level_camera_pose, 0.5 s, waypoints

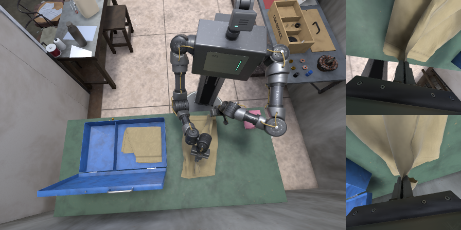R 124 1187 108, -14 90 -41, 97 3 -25, 3. L 253 1217 430, -27 96 12, -95 -25 -17, 2. Base. Camera 1333, -3 94 34, 100 3 0
R531797277486590459597503475003 L563804357473596512405475483002 B500500500

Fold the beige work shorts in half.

R523807274510590457598483489002 L554802359473596501405473485000
